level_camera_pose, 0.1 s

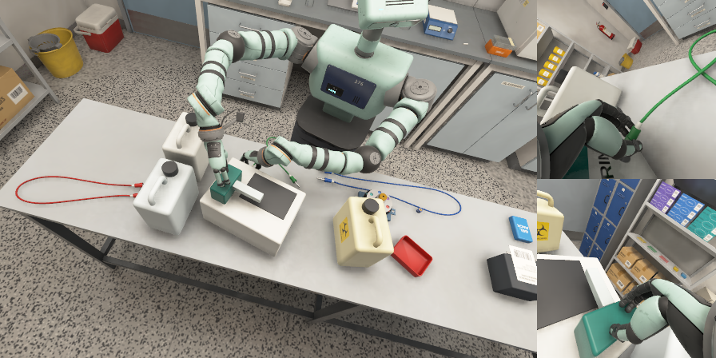R -51 651 407, 20 98 -1, 4 -2 -100, 28, tips 13 19 104, 20 59 105, 5 60 105. L 20 801 530, -10 99 -14, 81 0 -59, 17, tips 14 -25 105, 21 -55 105, 5 -55 106. Base. Camera 853, 9 85 52, 99 -11 0
R487663352520598499504498400028t500500500i500500500m500500500 L505700382490599486581500441017t500500500i500500500m500500500 B500500500

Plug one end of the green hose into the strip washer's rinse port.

R487668351521598501505500400032t500504500m500517505 L505701382490598485582500442017t500499500i500501500
